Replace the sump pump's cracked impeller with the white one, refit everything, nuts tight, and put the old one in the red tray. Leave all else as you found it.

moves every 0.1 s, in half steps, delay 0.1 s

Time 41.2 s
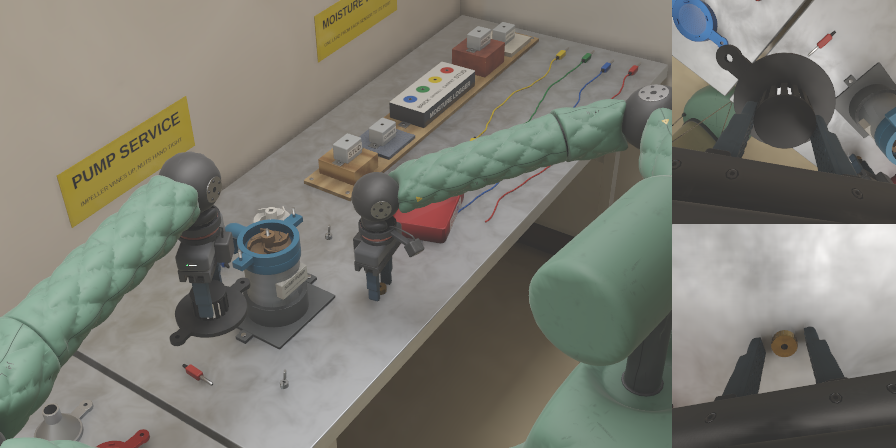C538 R501798588500600500455500411042e625717600 L436738518500600500510500600055e391689400

R502472499
R502444499500502500500
R496416498500504500500e489468498
R488400496500506500500e486458497
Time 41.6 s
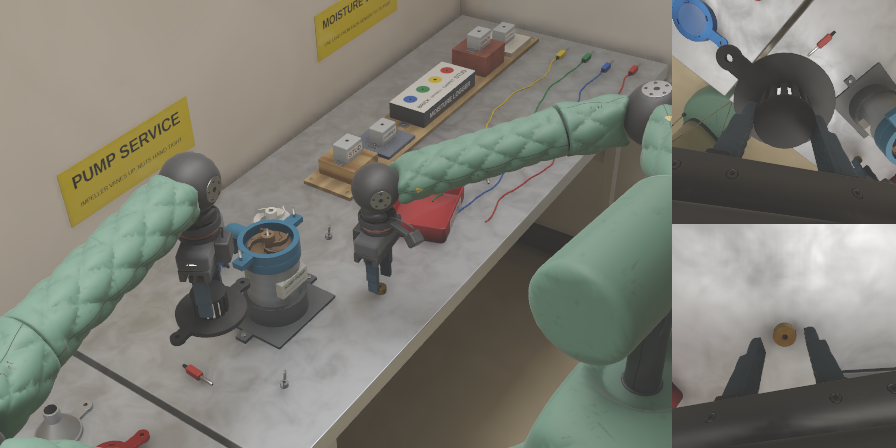C538 R501792588500600500454500411042e625715600 L436738518500600500510500600055e391689400

R477392494500506500500e473454497
R468396493500506500500e461456496
R455404492500506500500
R442408489500506500500
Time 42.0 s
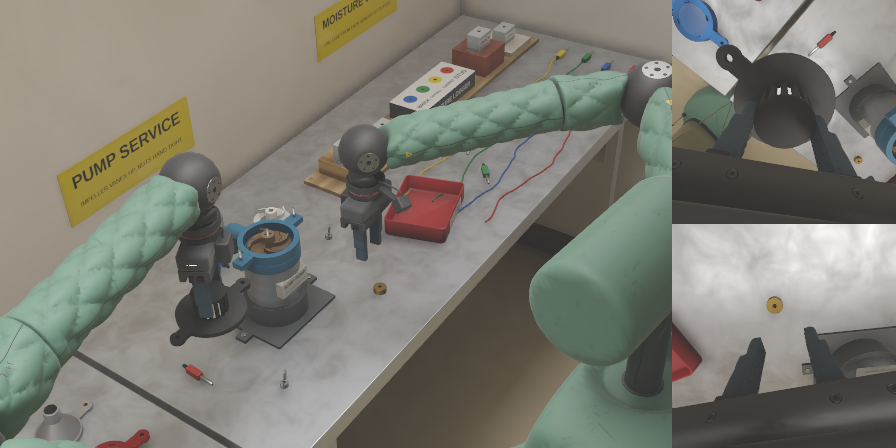C538 R495770587500600500450499413042e622705599 L436738518500600500510500600055e391689400

R429420486500506500500
R421428484500506500497
R413438483500506500500
R410446482500506500500e398476483
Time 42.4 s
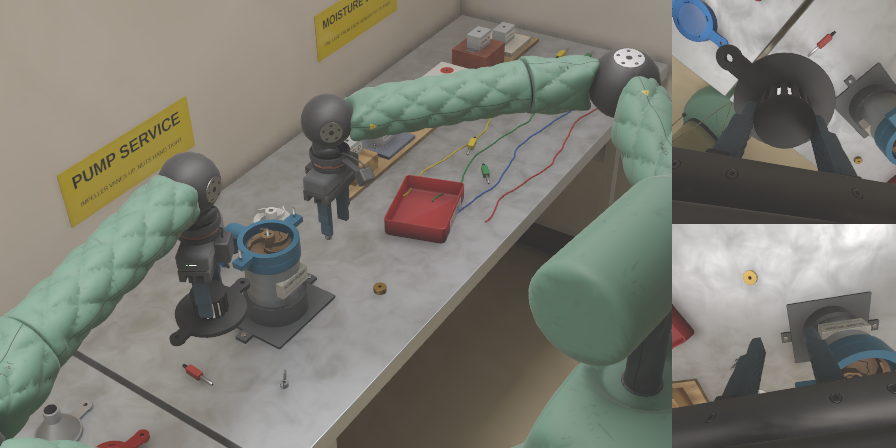C538 R480755585500600499446499416040e608697597 L436738518500600500510500600055e391689400

R407456482501506502500e393478479
R406464480501506502500
R415488483501506502500
R428510487500506500500
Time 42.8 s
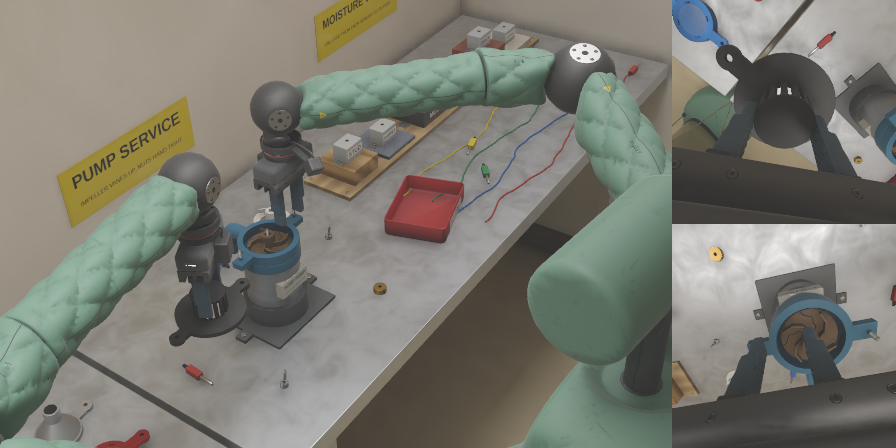C538 R460747581500600499443499418039e589692593 L436738518500600500510500600055e391689400

R459530494
R485540496501502502500
R503542501
R504532499
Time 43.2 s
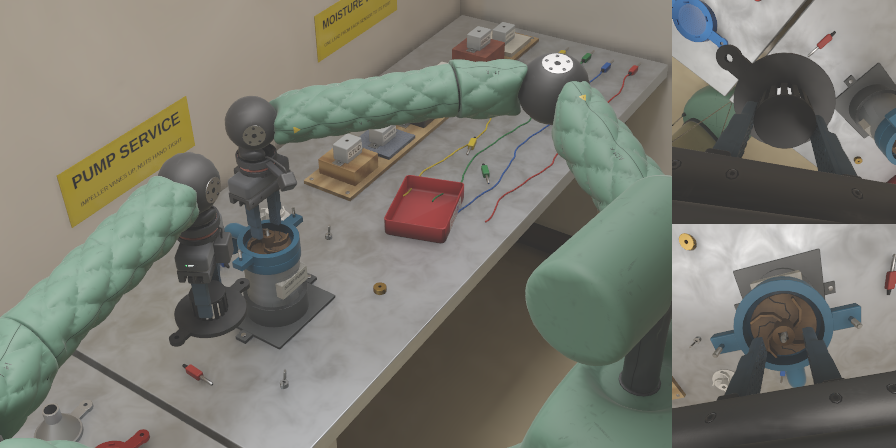C538 R452754580500600500441500420039e579695591 L436739518500600500510500600055e391689401

R503516501
R502506499
hold
R503498498500500500461
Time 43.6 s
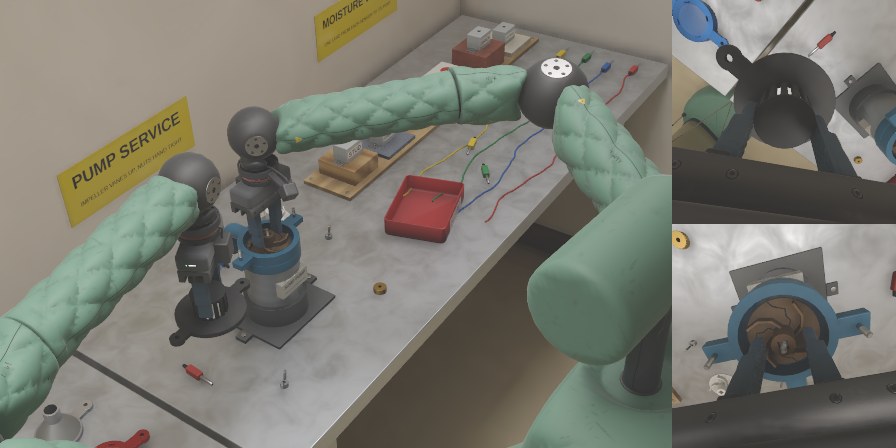C538 R452757580500600500441500419039e578697592 L436738518500600500510500600055e391689400

R504496499
hold
hold
hold
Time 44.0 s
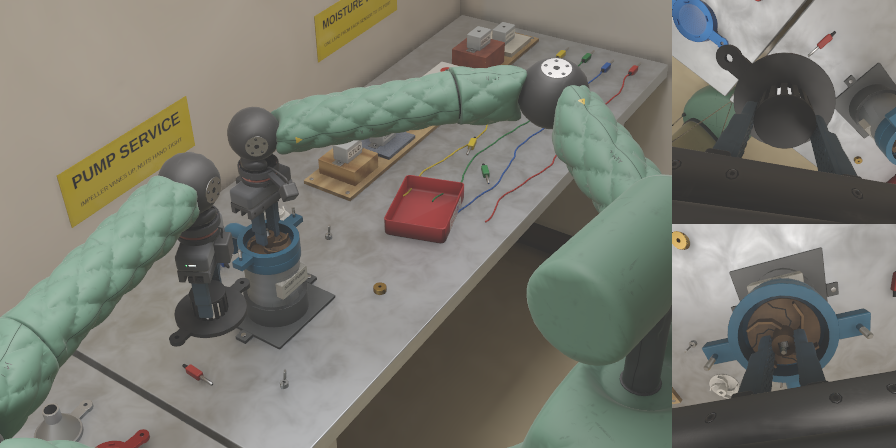C538 R452757580500600500441500420022e579697592 L436738518500600500510500600055e391689400

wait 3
R504496499
R506496501
hold
hold
R504484499
R504470499e488490494
R504458499
R504448499
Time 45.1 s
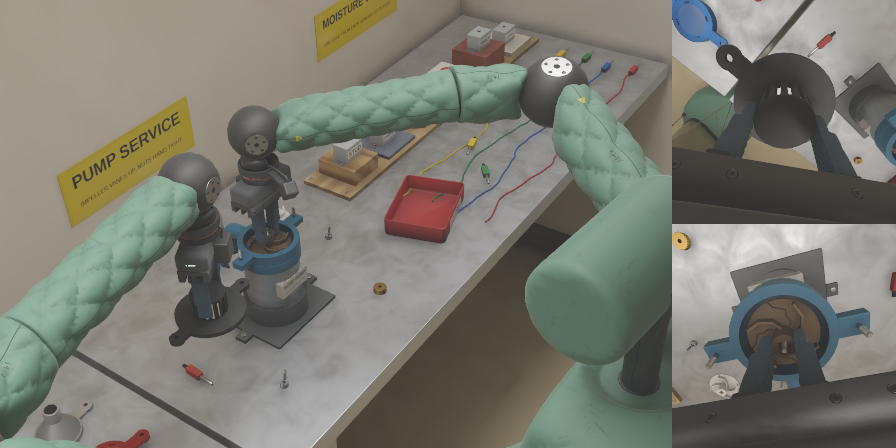C538 R452756580500600499441500420022e579696592 L436739518500600500510500600055e391689400

R504446499
R504450499
R503462501
R503456505500502500500
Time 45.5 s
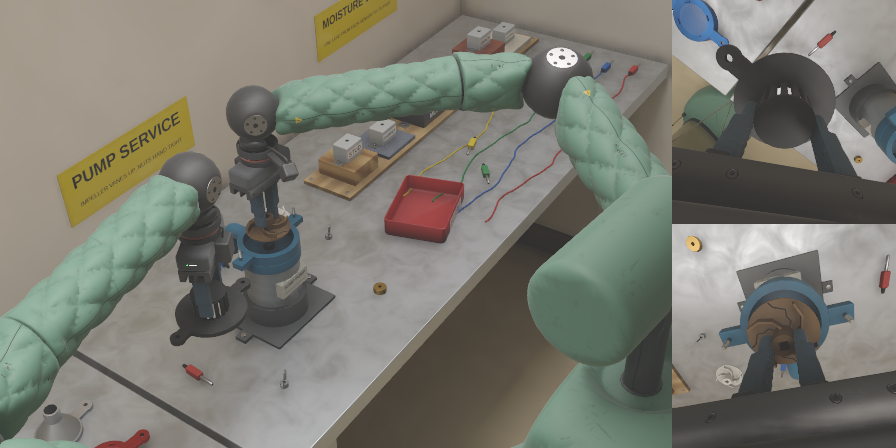C538 R453747580500600500441500419022e579692591 L436738518499600500510500600055e391688400

R520442518500504500500
R541432535500506500500
R564454553500506500500e546490510
R577484566500506500500e559504515
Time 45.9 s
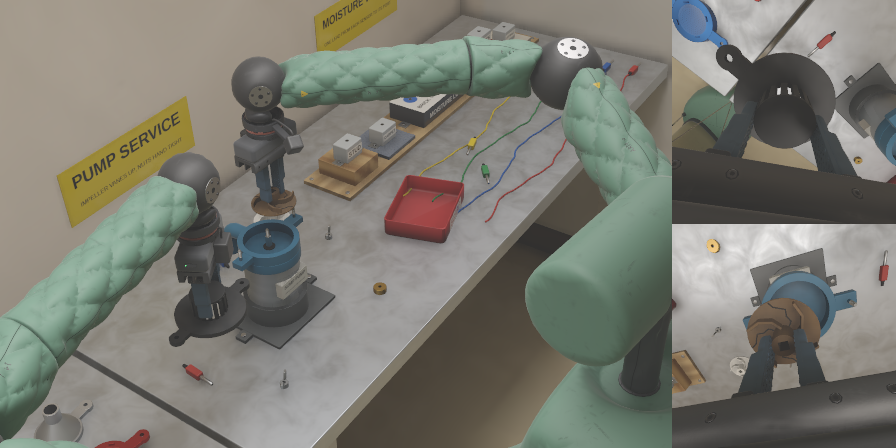C538 R457735585500600500438500421022e583688591 L436739518500600500510500600055e391689400

R585512573500508500500e567520519
R583526574500508500500e563532520
R580536569500506500500e559532518
R577540566499506498500e556532514
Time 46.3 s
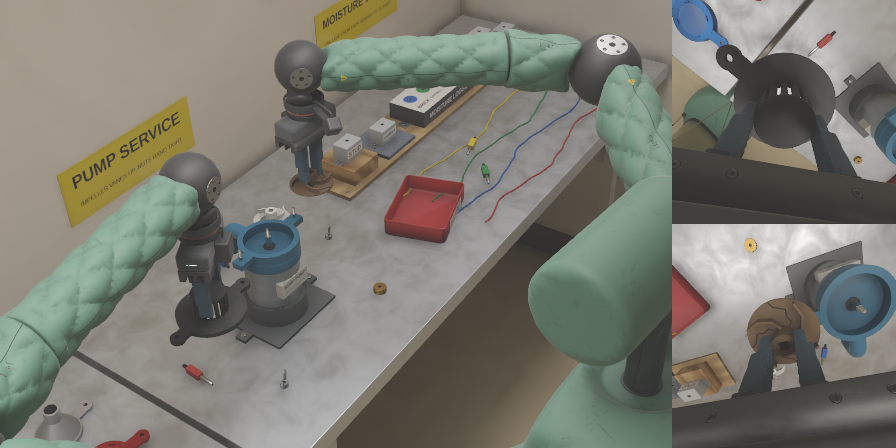C538 R474738600500600500434500425022e599689594 L436738518500600500510500600055e391689400

R578542567500508500500e558534513
R576544564500508500500e554536511
R577548566500508500500e553538510
R576550567500506500500e549536507
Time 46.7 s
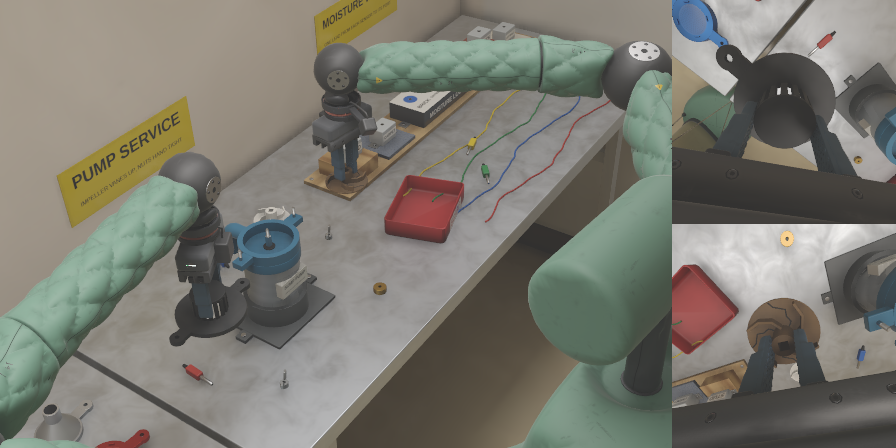C538 R489748613500600499431500428022e614694597 L436738518500600500510500600055e391689400

R576550567502506499500
R574550565502506499500
R571550560500508500500
R573554564500508500500
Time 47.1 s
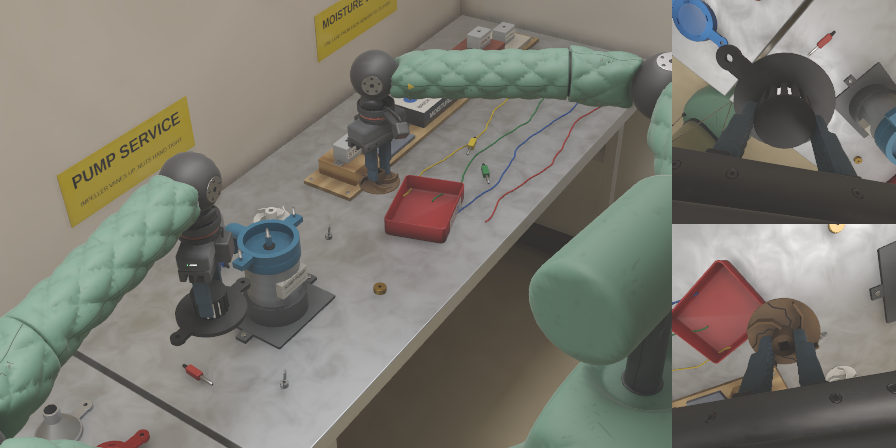C538 R505759627500600500427500431022e627701598 L436738518500600500510500600055e391689400

R571552560500506500500e534530500
R568554560500506500500
R564554558502508499500
R557554551
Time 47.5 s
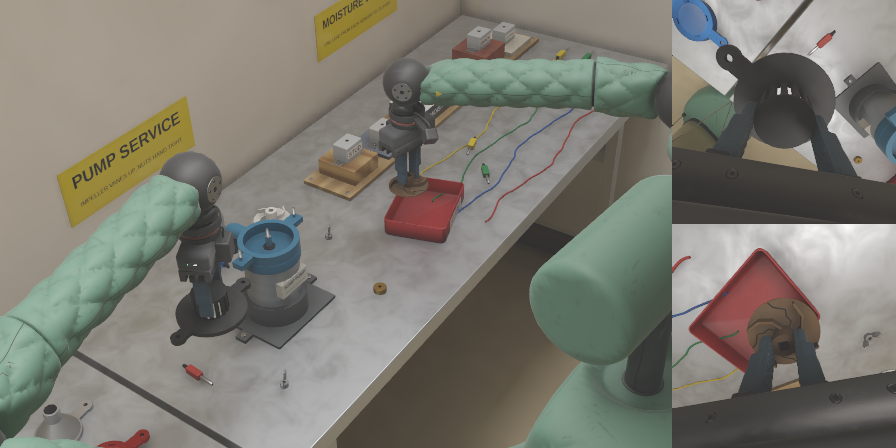C538 R519771640500600499424499435022e638707597 L436738518499600500510500600055e391689400

R540546533500504500500
R525534519501504502500
R512516506
hold
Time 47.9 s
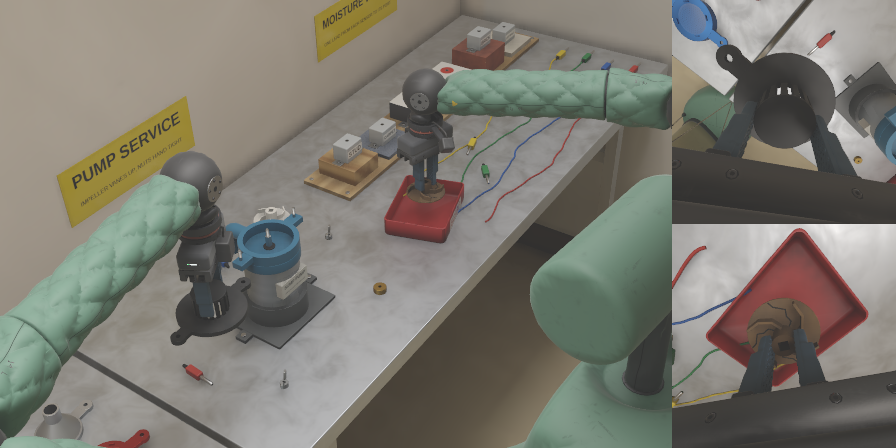C538 R527781647500600500422500438022e643712597 L436738518499600500510500600055e391689400

hold
hold
R499496498
R499512498
R501538497
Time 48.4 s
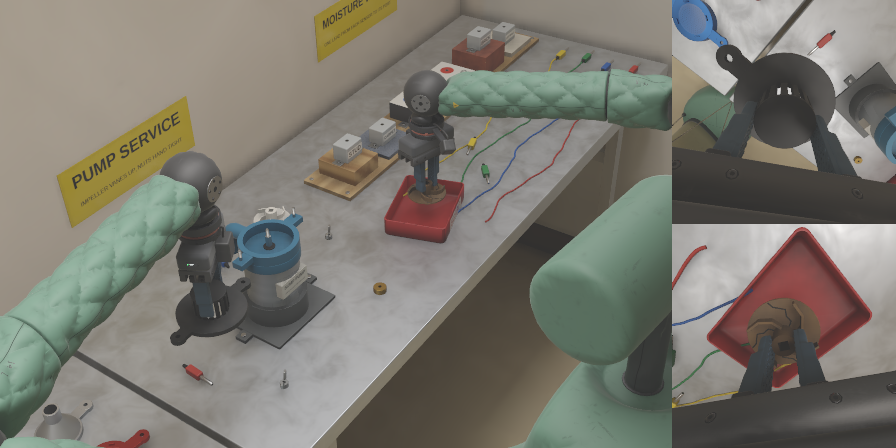C538 R527781647500600500422500438022e644712597 L436738518499600500510500600055e391689400

R501554497e477520506
R501552497
R501536497
R501528497
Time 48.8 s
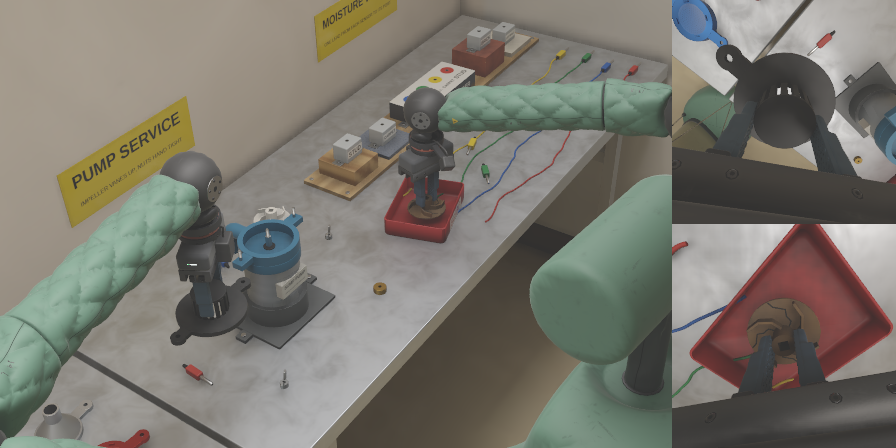C538 R527792647500600500422500438022e643715597 L436738518499600500510500600055e391689400

R501512497500500500522
hold
R501498497
hold
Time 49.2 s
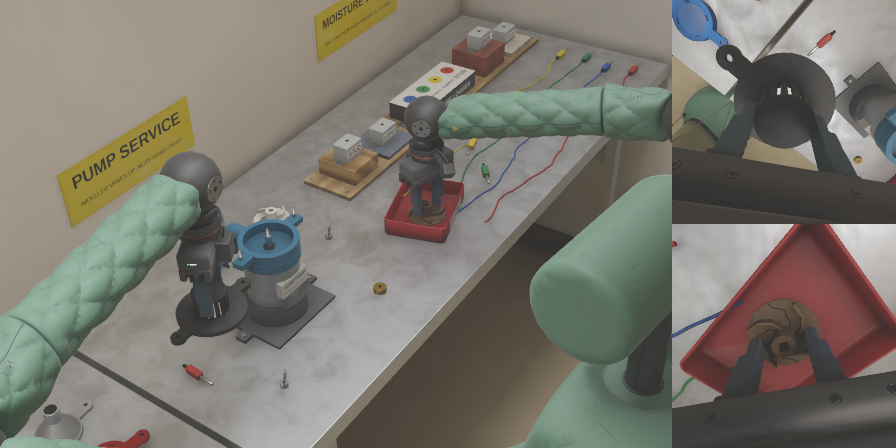C538 R527795647500600500422500438044e642717598 L436738518499600500510500600055e391689400

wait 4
R498496497
R497496495
hold
hold
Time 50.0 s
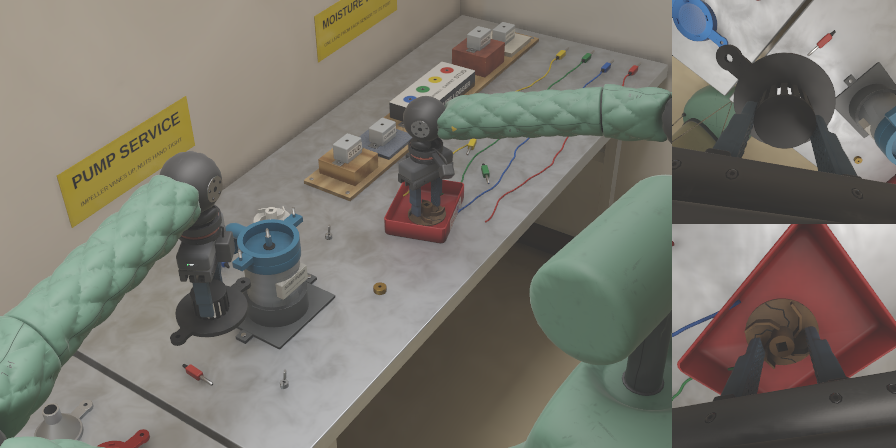C538 R527795647500600500422500438044e642717598 L436738518499600500510500600055e391689400

hold
R501474497
R497454499500502500500
R480438499502508499500
R457434498502518499500
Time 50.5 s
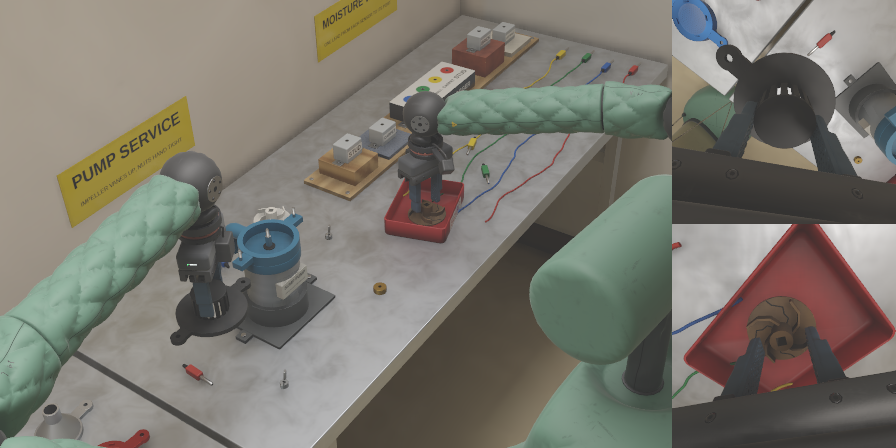C538 R526791647500600500421500438044e642716597 L436738518499600500510500600055e391689400

R427446500500524500500
R406462502500528500500e393488511
R393476501500528500500e379490508
R392480502500530500500
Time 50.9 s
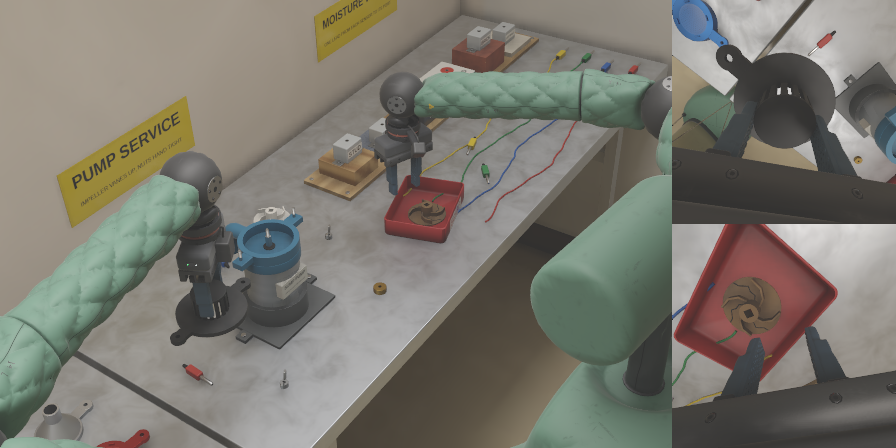C538 R513781648500600500413500451044e630712599 L436738518499600500510500600055e391689400

R395488500500530500500
R392490499502530499500
R392494502503530501500
R395496503501528502500
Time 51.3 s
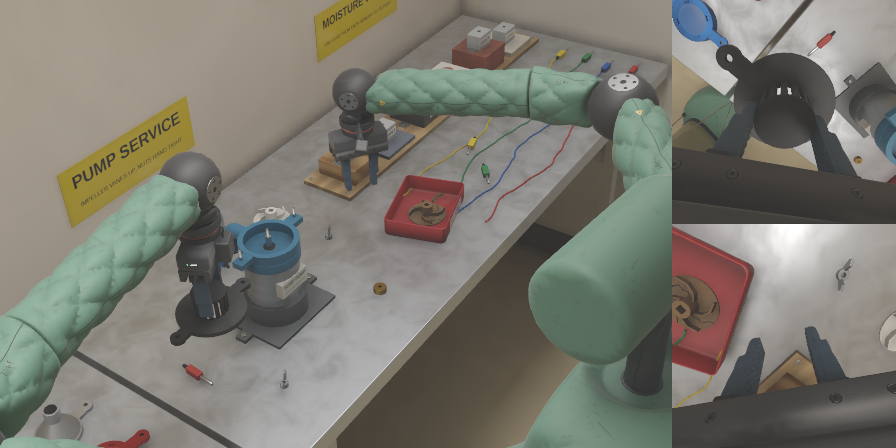C538 R490778648501600499404501471044e607710599 L436738518499600500510500600055e391689400

R392500502501530502500
R393502501500528500500
R396506501501528502500
R396512501503530501500
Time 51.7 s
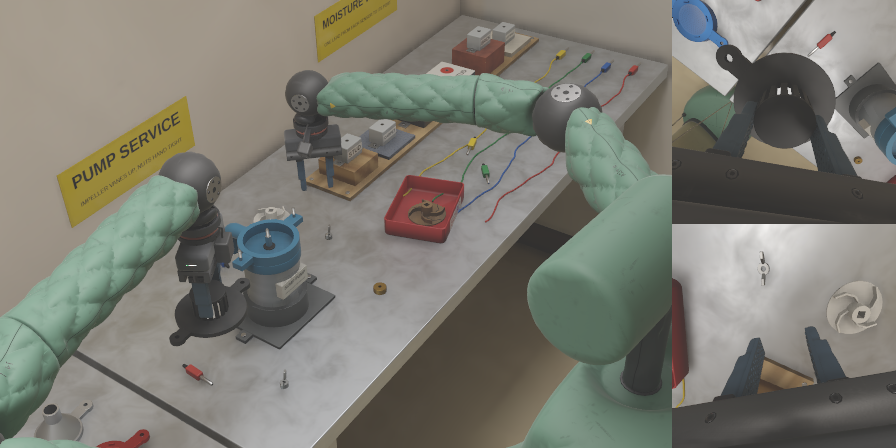C538 R468779649501600499400501491044e583712595 L436738518500600500510500600055e391689400

R409522502503528501500
R422530500501524502500
R452532501501518502500
R478530500503512501500
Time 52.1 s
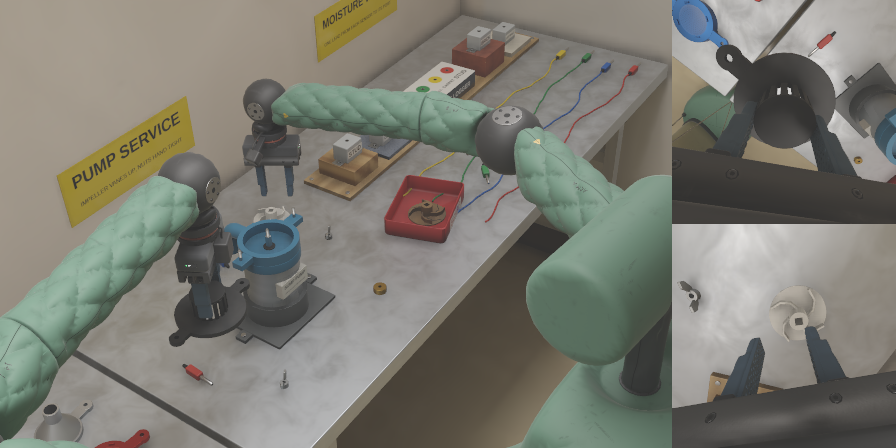C538 R448783650500600499401501511044e559717587 L436739518500600500510500600055e391689400

R498516501
hold
R504496499500500500500
hold
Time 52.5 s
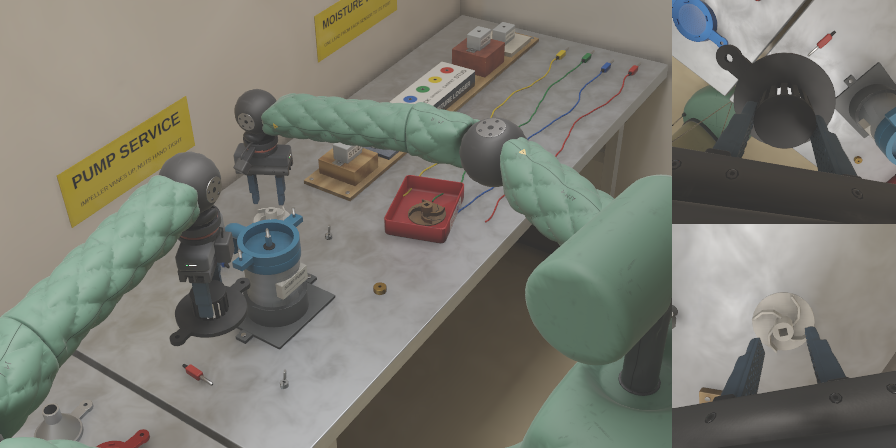C538 R445788650500600500401500516044e554720585 L436738518500600500510500600055e391689400

hold
R506516498
R507532500
R507540500
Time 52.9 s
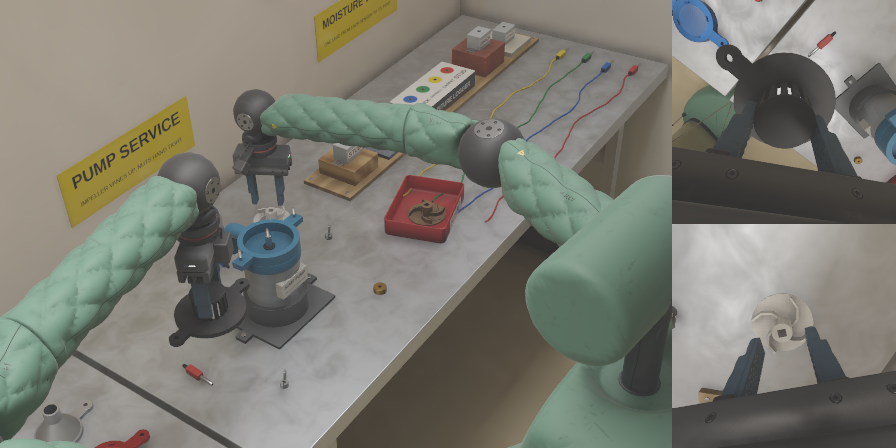C538 R444788650501600500401501516044e554720584 L436738518500600500510500600055e391689400

R504532499
R503516498499500503500
R503502498
R505496497
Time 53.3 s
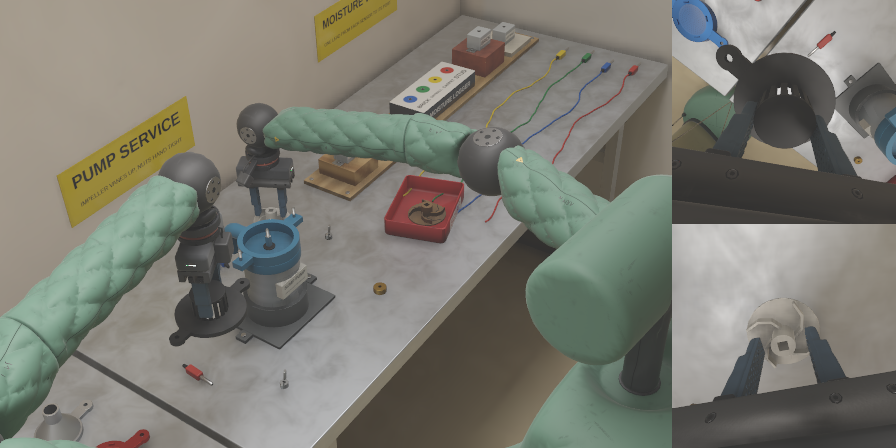C538 R445796650500600500401500516044e554724584 L436739518500600500510500600055e391689400

R505496497500500500460
R503496498500500500460
R503498498500500500460
R503498498500500500471
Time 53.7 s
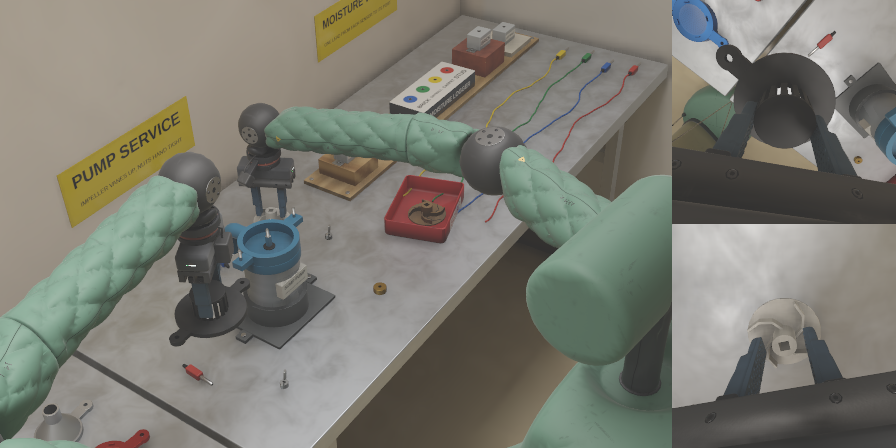C538 R445796650500600500401500516029e554724585 L436738518500600500510500600055e391689400

hold
hold
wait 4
R503468498500504500500
R504436495500506500500
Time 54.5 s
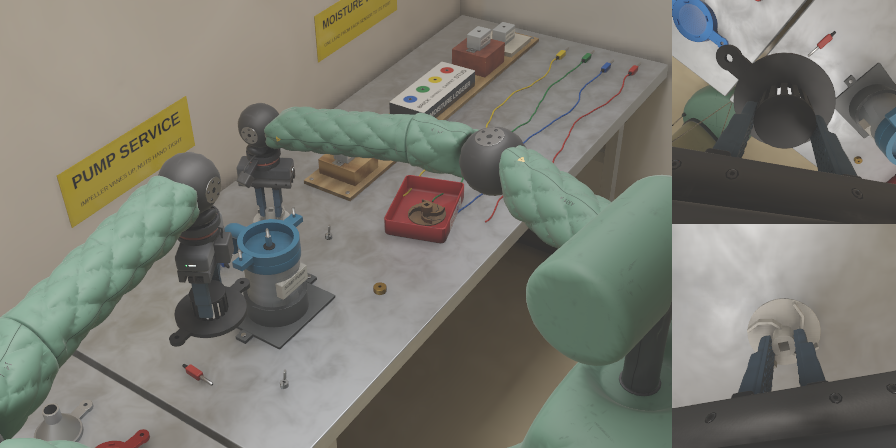C538 R445796650500600500401500517022e554724585 L436738518500600500510500600055e391689400

R505402487500510500500e483456490
R507392475500512500500e493450493
R507388461500514500500
R509398450500516500500
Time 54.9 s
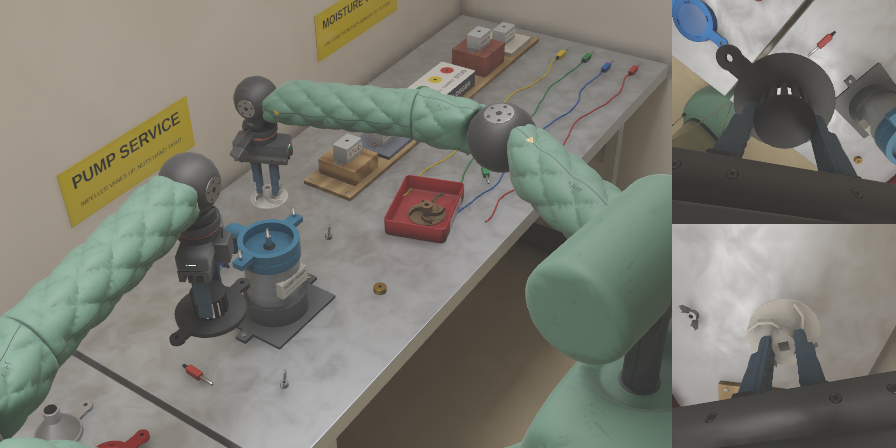C538 R445776646500600500403500524022e557714586 L436738518500600500510500600055e391689400

R507406437500516500500
R510414427500514500500
R512422416498514501500
R512426409498514501500
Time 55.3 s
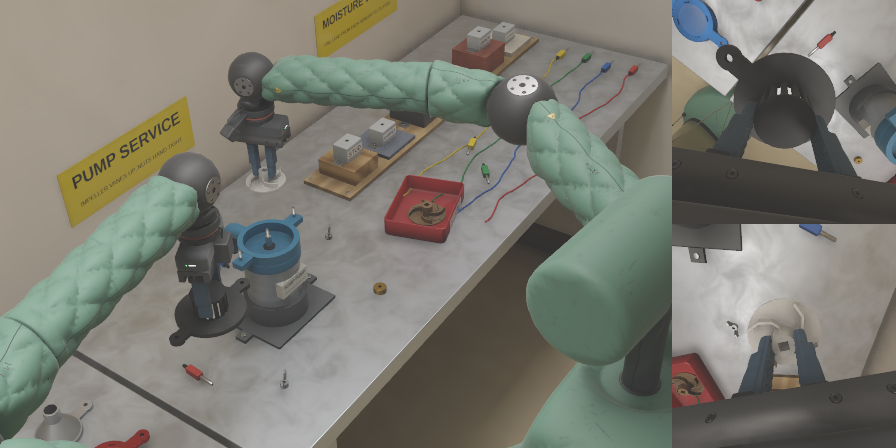C538 R447758633500600501406500534022e566702588 L436738518500600500510500600055e391689400

R512436402497516499500
R512444402499516498500
R513450396499516498500e511470495
R512454394498514501500e507472495
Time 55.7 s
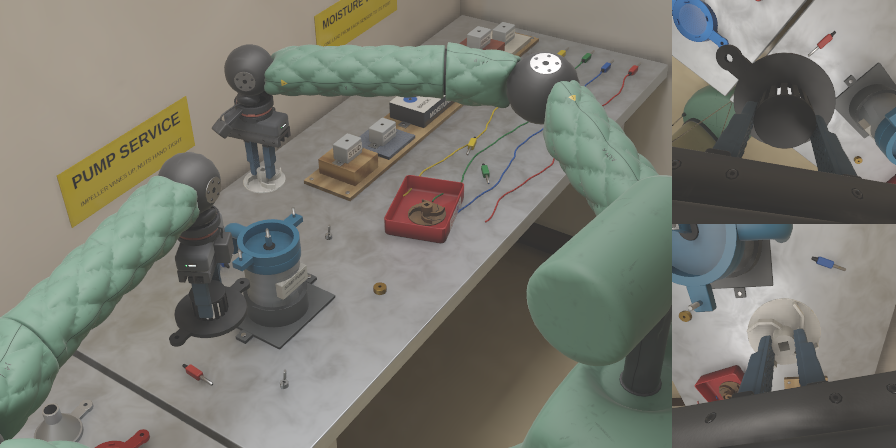C538 R449746613500600501411500545022e574693589 L436738518500600500510500600055e391689400

R514458390498514501500e504474495
R514468393498514501500
R513488396499514498500
R512512404499514498500
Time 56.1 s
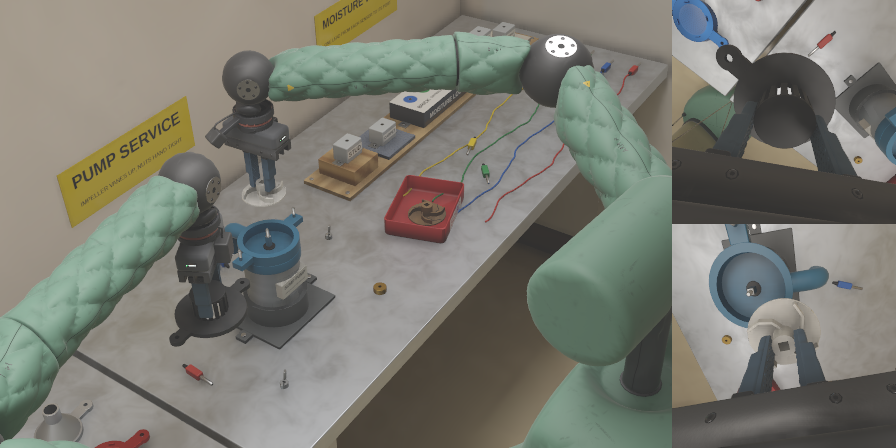C538 R451738591499600500416499554022e578685588 L436738518500600500510500600055e391689400

R509534435497512499500
R506542469498508501500
R504530492
hold
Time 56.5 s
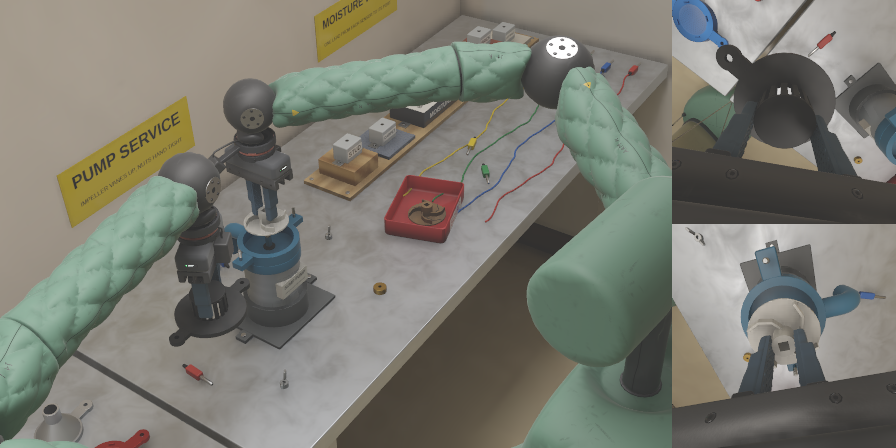C538 R452745580500600500420500560022e579686589 L436738518500600500510500600055e391689400

hold
hold
hold
hold
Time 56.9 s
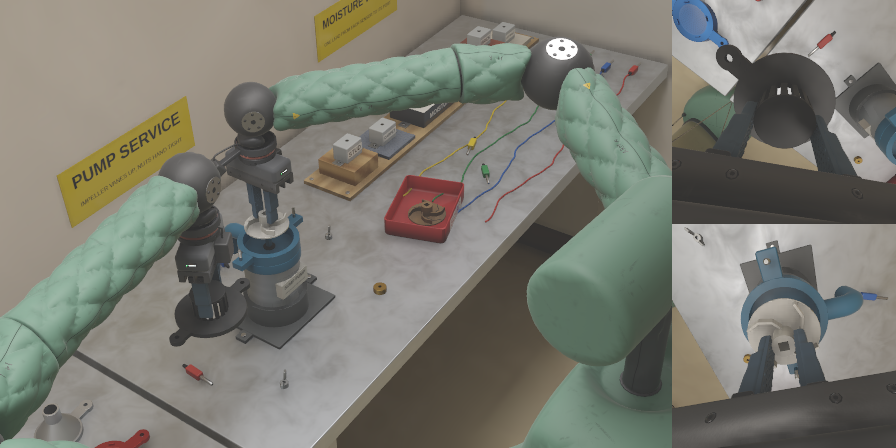C538 R452746580500600500420500560022e579687589 L436738518500600500510500600055e391689400

R504500502
hold
R506498501
hold
hold
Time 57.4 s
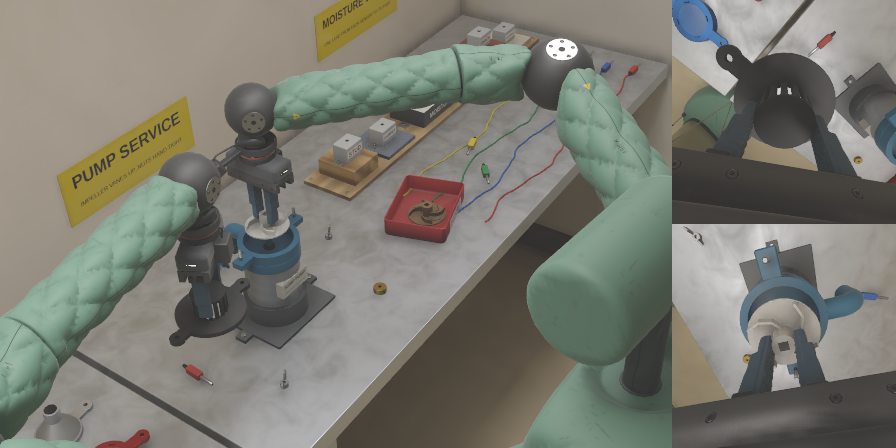C538 R452746580500600500420500560022e579687589 L436738518500600500510500600055e391689400

R501504497
R501512497
R501516497
R502516499
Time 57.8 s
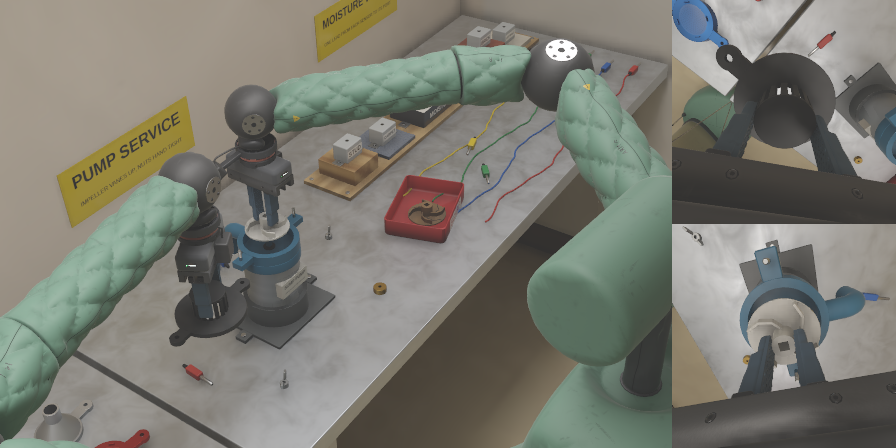C538 R452748580500600500420500560022e579688589 L436738518500600500510500600055e391689400

R503516501
R503516501
R503516501e484512499
R503518498
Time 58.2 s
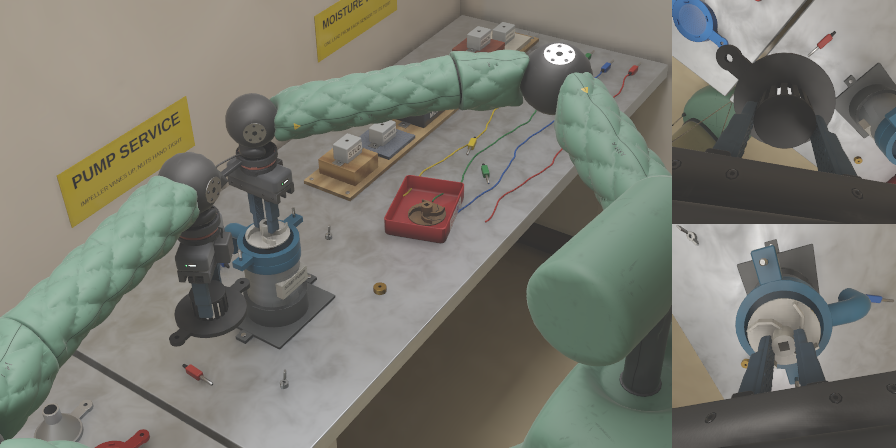C538 R452752580500600500420500560022e579690590 L436738518500600500510500600055e391689400

R503516498
R503516501
R503522501
R503526501
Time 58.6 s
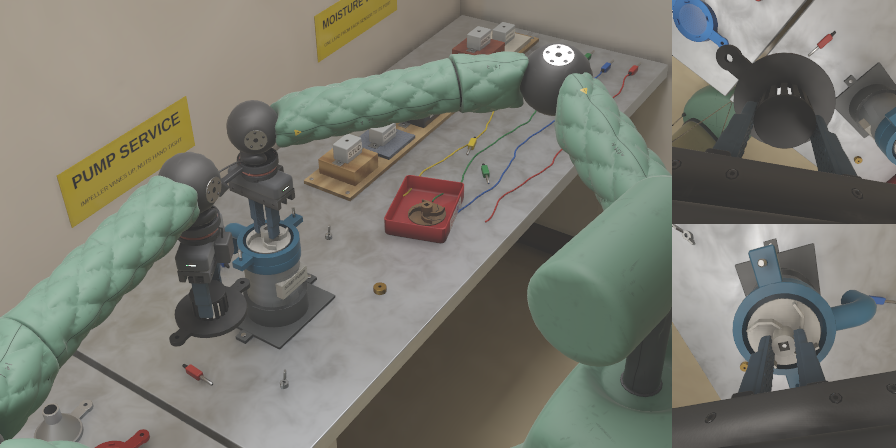C538 R452754580500600500420500560022e579690590 L436738518500600500510500600055e391689400

R503530501
R503530501
R504524499
hold
